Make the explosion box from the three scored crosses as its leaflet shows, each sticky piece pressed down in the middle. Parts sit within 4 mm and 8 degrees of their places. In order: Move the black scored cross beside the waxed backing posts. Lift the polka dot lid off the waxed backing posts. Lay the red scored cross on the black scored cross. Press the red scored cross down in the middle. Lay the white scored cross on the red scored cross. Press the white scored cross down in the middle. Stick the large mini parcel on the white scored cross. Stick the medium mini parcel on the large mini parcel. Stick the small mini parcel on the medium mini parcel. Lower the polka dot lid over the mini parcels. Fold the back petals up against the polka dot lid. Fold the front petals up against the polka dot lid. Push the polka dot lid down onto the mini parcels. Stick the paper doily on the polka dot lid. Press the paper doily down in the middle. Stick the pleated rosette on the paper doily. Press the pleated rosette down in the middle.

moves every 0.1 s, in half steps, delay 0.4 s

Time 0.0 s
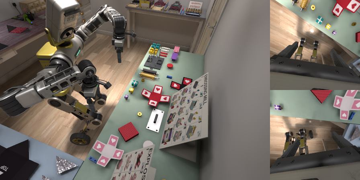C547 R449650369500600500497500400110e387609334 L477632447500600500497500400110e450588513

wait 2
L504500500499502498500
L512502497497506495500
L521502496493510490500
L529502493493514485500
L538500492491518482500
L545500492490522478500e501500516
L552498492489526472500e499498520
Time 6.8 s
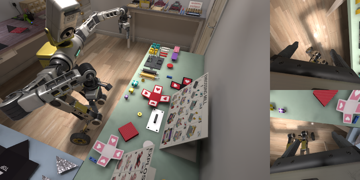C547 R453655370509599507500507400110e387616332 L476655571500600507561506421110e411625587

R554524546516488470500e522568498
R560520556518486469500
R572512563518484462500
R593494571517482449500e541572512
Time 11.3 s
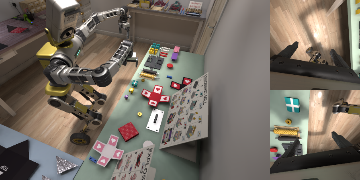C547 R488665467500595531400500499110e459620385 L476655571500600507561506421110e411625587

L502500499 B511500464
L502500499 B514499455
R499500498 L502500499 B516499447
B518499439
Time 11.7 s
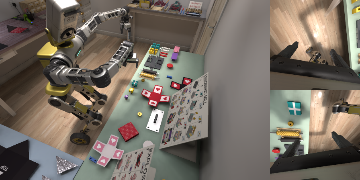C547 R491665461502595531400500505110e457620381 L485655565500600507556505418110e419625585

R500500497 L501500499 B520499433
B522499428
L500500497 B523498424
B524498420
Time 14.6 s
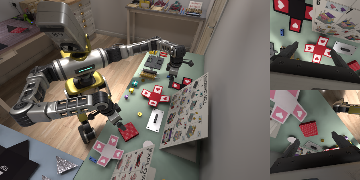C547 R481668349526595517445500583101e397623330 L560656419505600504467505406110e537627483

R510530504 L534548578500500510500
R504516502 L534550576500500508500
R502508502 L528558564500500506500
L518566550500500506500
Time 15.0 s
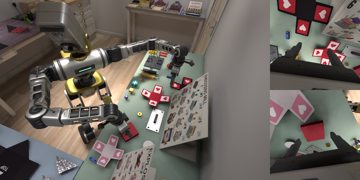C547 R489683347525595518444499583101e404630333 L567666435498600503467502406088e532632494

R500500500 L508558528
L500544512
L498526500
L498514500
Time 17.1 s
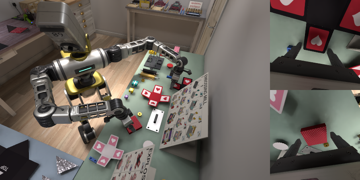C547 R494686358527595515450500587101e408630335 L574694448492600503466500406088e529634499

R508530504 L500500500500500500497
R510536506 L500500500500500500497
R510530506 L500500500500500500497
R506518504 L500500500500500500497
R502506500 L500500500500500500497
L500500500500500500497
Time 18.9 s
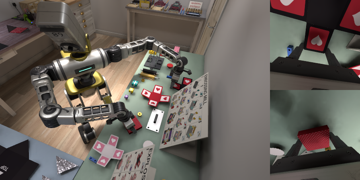C547 R496693359527595515450500587092e411634336 L574694448492600503466500406073e529634499

R500500500500500500497 L500500500500500500497
L500500500500500500497
L500500500500500500497
L500500500500500500497
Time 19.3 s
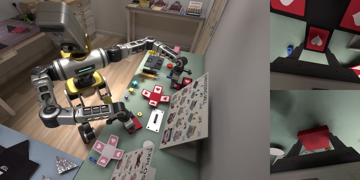C547 R496693359527595515450500587087e411634336 L574694448492600503466500406073e529634499

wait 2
R498476500 L498482510500502500500
R492448498 L494462520
R480424496 L490448534e480512522
R464418492 L484446544
R438432486500496500500 L474448546
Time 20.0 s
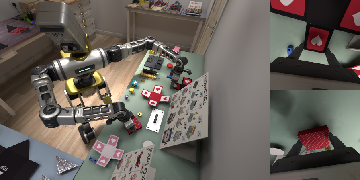C547 R496692359526595516450500587086e411633336 L574692449492600503465500406073e528634500

R414454482500490500500 L458452542
R400478478500486500500 L436460532502500500497e460502544
R392492478500486500500e398494472 L418470524e452492550
R390498478500486500500 L408476516e450480546
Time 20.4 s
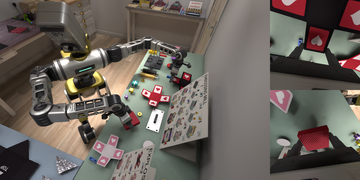C547 R488676357527595515449500586086e403625333 L570681458492600502465500406073e523637506

R388500478500486502500 L406478504
R388502476502486502500 L404484484
R390500476502486502500 L404490464500502502497
R390500478500484502500 L408494446
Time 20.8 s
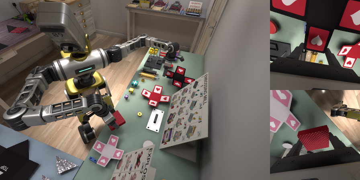C547 R465673352526595517441501581086e381623327 L554674463493600503465501406073e514636516

R390502478500484502500 L416498434498502502500
R390500476500486500500 L420502426498504502500
R390498476500486500500 L424502422
R388500478502486502500 L430500416500502502500
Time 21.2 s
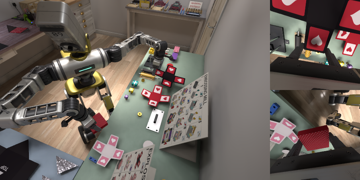C547 R442672348523595520433501574086e358626327 L534671457493600504464501407073e510635519

R390500478502486502500 L436500412500502502500
R392500476500486502500 L440500408498504502497
R400500478500486502500 L444500406498504500497
R424500484500490502500 L446500408
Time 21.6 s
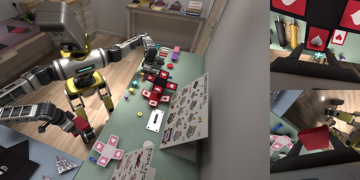C547 R415672342521595523425500566086e335629335 L516671438493600504462501407073e521633509

R450500488500494500500 L444502408500502500497
R474500494 L438502414498502500497
R486500496500498502500 L430502420498502500497
L422502428
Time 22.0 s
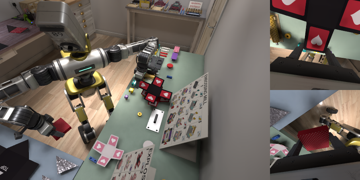C547 R397672338519595524420500560086e319631347 L506671421493600504460501408073e536631484

L416502434500502502497
R500500500 L412502438500502500497
L412502440498502500497
L410504442
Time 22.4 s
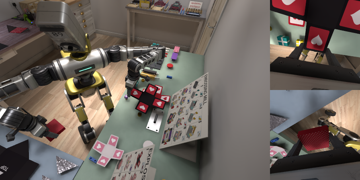C547 R393672338518595525419500558086e317631349 L491672404493600504459501409073e541631455

L412510446498502502500
L420532454500502500500
L432552466
L454554480
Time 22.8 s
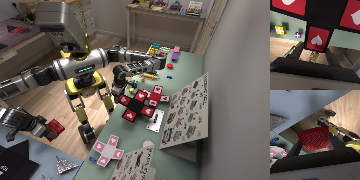C547 R393672337518595525419500558086e317631349 L472672391493600504458500409073e535631428

L476544492498500502497
L490528498
L496516500
hold
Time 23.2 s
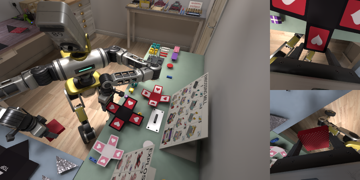C547 R393672337518595525419500558086e317631349 L457681383493600504457501410073e526635412

L500502500
hold
hold
hold
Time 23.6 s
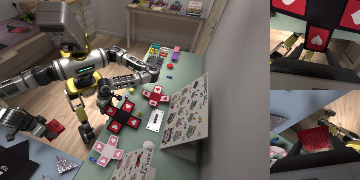C547 R393672337518595525419500558086e317631349 L456686383492600504457500410073e525637412

L500512500500502498500e502500500
L500524500e498504498
L500526500
L500522500
L500516500
L500514500500500500497
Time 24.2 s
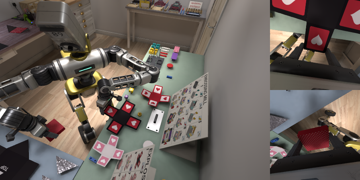C547 R393672338518595525419500558086e317631349 L456688383493600504456500410073e525638412

L502514500
L502514500
L500508500
hold
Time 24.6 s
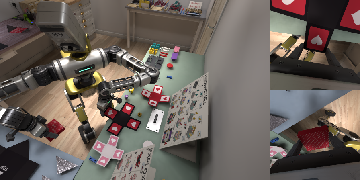C547 R393672337518595525419500558086e317631349 L456692383493600504456500410073e525640412

hold
L500500500500500500516
hold
hold
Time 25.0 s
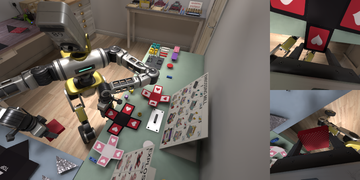C547 R393672337518595525419500558086e317631349 L456694383493600504456500410073e525641412

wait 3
L500492500
L500476498500498502500
L500460498
L502452498
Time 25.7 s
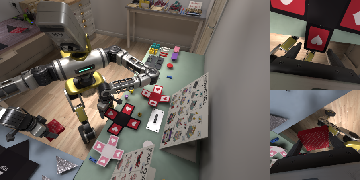C547 R393672338518595525419500558086e317631349 L456694383493600504456500410089e525641412

L500452500
L500460500
L500472500
L500484500
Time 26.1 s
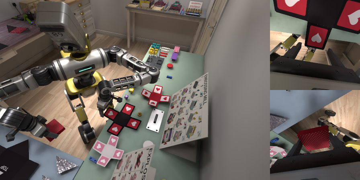C547 R393672338518595525419500558086e317631349 L456685382492600504457500410089e525637412

L500492500
hold
hold
L500500500
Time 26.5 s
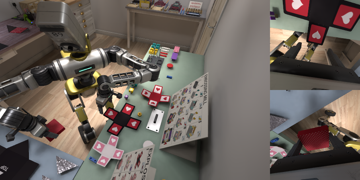C547 R393672337518595525419500558086e317631349 L456680382492600504457500410089e525634412

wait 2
L522486514500500500485
L546472528500498502500
L570470540
L582476548502498504500
L590482554504496504500
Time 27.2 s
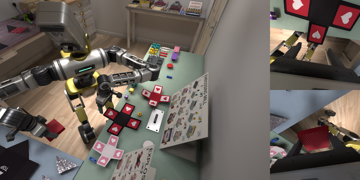C547 R393672337518595525419500558086e317631349 L456679383492600504457500410089e526633413

L592490556
L590494554502496502500
L590494554502496504500
L592494554502496504500e508498626
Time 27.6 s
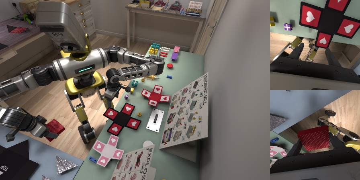C547 R393672337518595525419500558086e317631349 L472673392490599504459499409074e537632434

L592494556502496502500e494496618
L592494556502496502500e484496608
L590496554502498502500e480498598
L582510550502498502500e476498582
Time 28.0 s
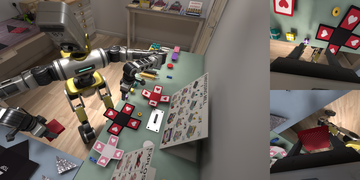C547 R393672337518595525419500558086e317631349 L492672403487599505461499408074e541633461

L568528544502498502500
L538538528
L510540512
L498530504
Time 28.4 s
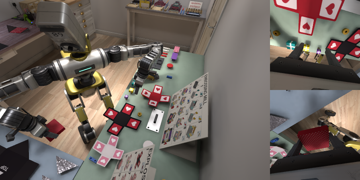C547 R393672338518595525419500558086e317631349 L511671415485599505464499407074e537632482

L498516502
L498506500
hold
L500502500
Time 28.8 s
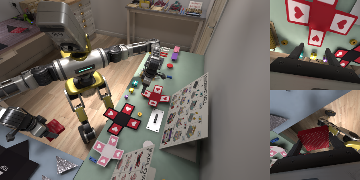C547 R393672337518595525419500558086e317631349 L518679420484598506464500407074e534633489

hold
hold
hold
L496514500500498500500
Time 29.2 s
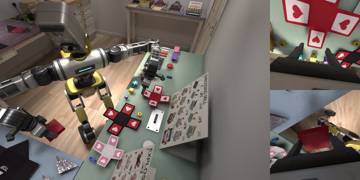C547 R393672338518595525419500558086e317631349 L518680421484599506464500407074e534633489

L494528502
L492532502500498500500
L494528502
L496518500500498500500
hold
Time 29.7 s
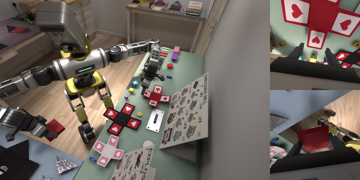C547 R394672337518595525419500558086e317631349 L517684421484599506465500406074e534633489

hold
hold
L500500502500500500497
hold
